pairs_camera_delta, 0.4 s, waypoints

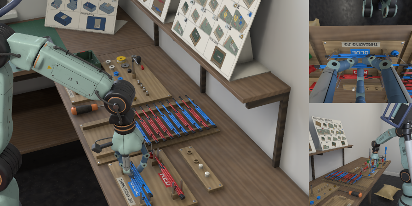R -65 196 1341, 10 84 53, 15 -54 83, 17, tips 0 -15 146, 13 5 145, -18 10 148. Base. Camera 952, -4 -85 -53

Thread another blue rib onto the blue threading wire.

position x=+0 y=-8 z=-5 grip=-15 thumb thumb_x=+0 thumb_y=+4 thumb_z=-2 index index_x=-5 index_y=+2 index_z=-1 middle middle_x=+9 middle_y=-8 middle_z=-4 | base forward=+0 left=+0 turn_left=+0.0
